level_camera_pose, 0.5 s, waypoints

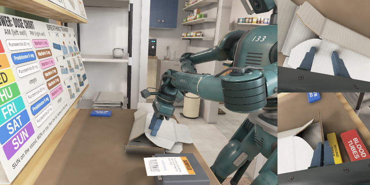R 118 319 1019, -75 67 1, 6 5 100, 4. L 65 332 749, -30 95 4, -8 -7 99, 40. Base. Camera 387, 1 24 97, 100 -3 0
R530580505425567501506505600004 L516583437470595504492493599040 B500500500

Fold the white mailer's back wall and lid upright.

R529582503427568506509501600005 L516583437472596507493491599040
